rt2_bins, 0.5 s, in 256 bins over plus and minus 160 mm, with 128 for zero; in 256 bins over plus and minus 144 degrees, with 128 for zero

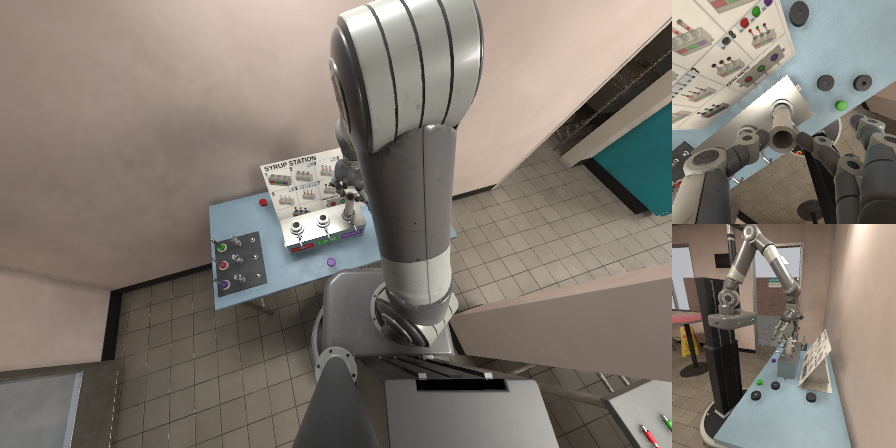R 463 99 264, -1 -2 -100, -40 -92 3, 34, tips 0 -32 175, 30 94 176, 0 26 177, -30 98 176. Base. Head 0 63. Camera 3 156 944, 45 0 -89, -1 -100 0

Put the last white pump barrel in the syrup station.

0 128 128 122 128 128 128 222 128 128 128 128 128 128 128 128 128 128 128 128 128 128 128 128 128
